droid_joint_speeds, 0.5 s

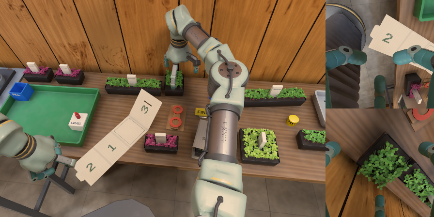R joints 96 42 -96 48 -122 111 72, 613 -444 103, 0 0 -100, 22 98 0, 124, tips 0 -70 147, 60 35 147, -61 35 146. L joints 89 26 -74 122 -127 117 51, 405 44 143, 7 -15 -99, 99 -9 9, 41, tips 0 29 132, 25 -14 133, -24 -14 133. Torso joints 302. Base. Camera 43 -161 759, 55 -19 -82, -40 -91 -5

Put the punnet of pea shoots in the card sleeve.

[-0.02, -0.11, -0.03, -0.16, 0.05, -0.03, -0.42, 0.12, 0.000, 0.000, 0.000, 0.000, 0.000, 0.000, 0.000, 0.000, 0.000, 0.00, 0.00, 0.00, 0.00, 0.00, 0.00, 0.00, 0.70, 0.000, 0.000, 0.000, 0.000, 0.000, 0.000, 0.000, 0.000, 0.000, 0.000, 0.000, 0.000, 0.000]
